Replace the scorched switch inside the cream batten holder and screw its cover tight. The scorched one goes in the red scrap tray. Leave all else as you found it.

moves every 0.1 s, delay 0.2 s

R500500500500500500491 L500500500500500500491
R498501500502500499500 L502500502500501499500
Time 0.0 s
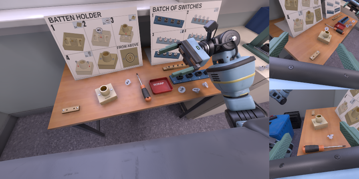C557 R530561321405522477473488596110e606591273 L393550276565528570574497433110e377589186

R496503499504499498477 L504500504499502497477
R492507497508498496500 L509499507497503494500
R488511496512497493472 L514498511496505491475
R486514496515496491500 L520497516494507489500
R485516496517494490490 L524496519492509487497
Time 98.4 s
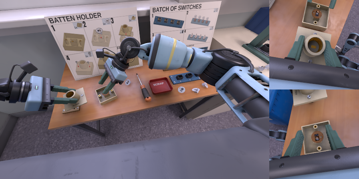C557 R463589311437570466453500588051e570554305 L437586297560574530548497412043e357538219

R499525500500500501500
R499526501
R500520500
R500511499
R500505500
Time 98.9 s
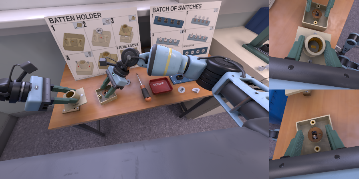C557 R462599311436569466453500588051e570560304 L437586297560574530548497412043e357538219

hold
hold
R500500500500500500460
R500500500500500500460
R500500500500500500460
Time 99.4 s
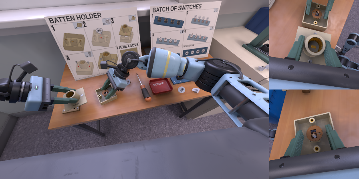C557 R462601310436569466453500588047e570561304 L437586297560574530548497412043e357538219

R500500500500500500466
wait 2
R500495500
R501489500
R501479500
R503471501500501499500
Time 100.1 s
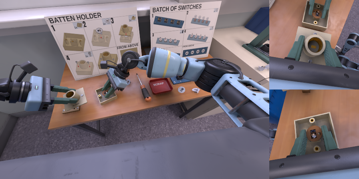C557 R462600310436569466453500588033e570560304 L437586297560574530548497412043e357538219

R512471503500504499500
R524477505500508498500
R538487508501513498500e543483496
R547495509501516498500
R552500510500517498500
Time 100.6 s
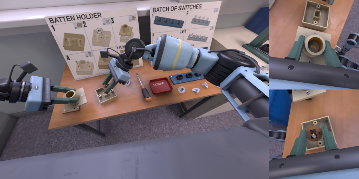C557 R468588312435570471459500591033e576554305 L437586297560574530548497412043e357538219

R552501510500518498500
R552501510500518498500
R552500510500518499500e548492473
R552500511500518500500e547491469
R552500511501518501500e543492466
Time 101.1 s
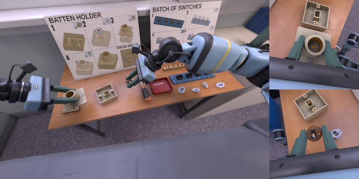C557 R498586317432573496494500600033e611547292 L437586297560574530548497412043e357538219

R552500510500518501500
R551501510500517502500
R545505509500515502500
R537510507500512502500
R523512505500508501500
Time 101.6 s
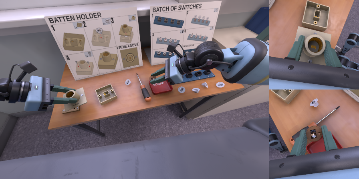C557 R526587323432571520528500596033e632545272 L437586297560574530548497412043e357538219

R510512502501504500500
R503508501
R500503501500500500500
hold
hold
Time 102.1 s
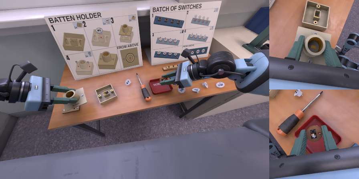C557 R535592324433569527537500593033e635546267 L437586297560574530548497413043e357538219

R500507499
R500515499
R500520499
R500520499
R500515499
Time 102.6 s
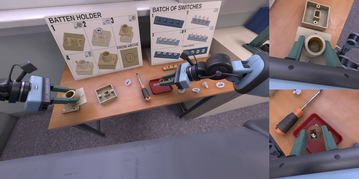C557 R535596324433570527537500593033e635548267 L437586297560574530548497412043e357538219

R500509500500500500517
hold
hold
hold
hold
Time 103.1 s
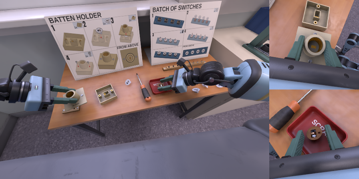C557 R535602324433570527537500593050e634549268 L437586297560574530548497412043e357538219

hold
R500493500e501494500
R500485500
R497475501501499498500
R492471501501496496500
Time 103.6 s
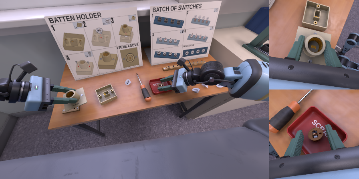C557 R535600324433569527537500593050e635548268 L437586297560574530548497412043e357538219

R482477502502491491500
R472488504503486486500
R464496506504481483500e458490548
R461501506504479481500
R460502505503477481500
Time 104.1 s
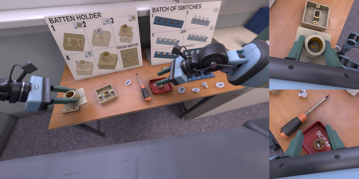C557 R525589325442579519521492597050e623543283 L437586297560574530548497413043e357538220

R460502505501476482500
R460502505500476483500
R460502505499476484500
R463503505498477486500
R467505504498479489500
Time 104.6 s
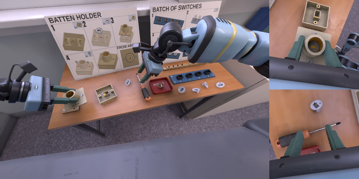C557 R504590328467595501473490596050e590538303 L437586297560574530548497412043e357538219

R478506502498486493500
R488506501499492496500
R496504500
R498502500
hold
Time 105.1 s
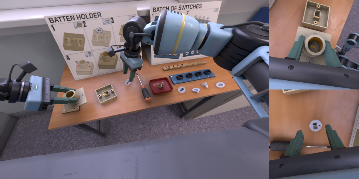C557 R491592330484598490447500585050e571538307 L437586297560574530548497412043e357538219

R500500500
R500501500
R500508500500501500500
R500517500
R500523501499501500500e498508500
R499525501
